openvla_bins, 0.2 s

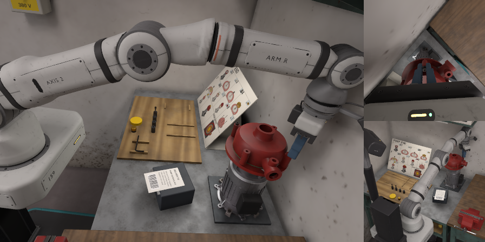R 279 77 548, -11 81 58, -64 39 -66, 9. Base. Camera 637, 11 -81 -58

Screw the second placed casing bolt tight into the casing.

127 128 127 117 198 177 0 128 128 128
